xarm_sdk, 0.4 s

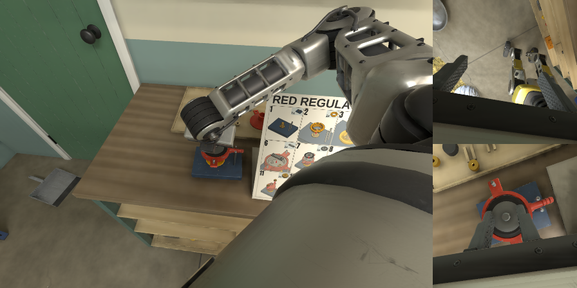R 369 -277 921, 29 -39 -87, -80 -59 0, 35. L 293 278 1247, 0 0 -100, 0 -100 0, 110. Base. Head -41 51. Camera 98 -50 1342, 48 -41 -77, -65 -76 0
right.set_servo_cartesian([368.8, -277.4, 921.1, -179.8, -29.4, -53.7])
right.set_gripper_position(274)
left.set_servo_cartesian([292.6, 277.9, 1247.1, -180.0, 0.0, 0.0])
left.set_gripper_position(850)
base.move(0.0, 0.0, 0.0)
head.move(-40.5, 50.8)

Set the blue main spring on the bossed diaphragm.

right.set_servo_cartesian([413.6, -318.3, 942.9, -180.1, -21.5, -57.0])
left.set_servo_cartesian([292.4, 278.0, 1247.2, -180.0, 0.0, 0.0])
